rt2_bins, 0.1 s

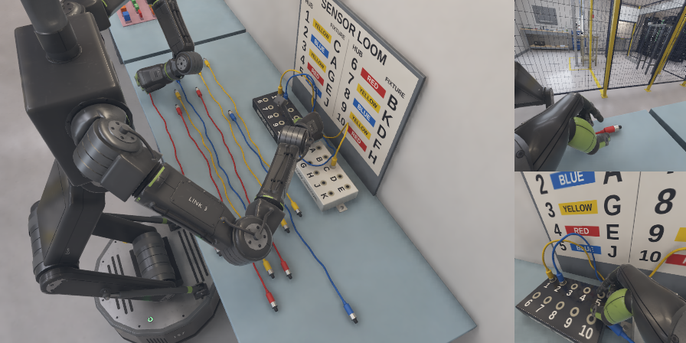R 551 -62 54, 2 67 -74, 99 7 8, 11, tips 15 29 125, 15 65 126, 6 43 74, -10 40 66, -22 39 60. L 197 342 42, -8 67 -74, 100 2 -9, 12, tips 15 -28 124, 15 -66 125, 6 -44 74, -10 -40 66, -22 -40 59. Base. Camera 95 -758 896, 26 55 -79, 91 -42 0

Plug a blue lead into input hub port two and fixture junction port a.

0 127 127 131 128 129 124 223 128 128 128 128 128 128 128 128 128 128 128 128 128 128 128 128 128 128 128 128 128 223 128 128 128 128 128 128 128 128 128 128 128 128 128 128 128 128 128 128
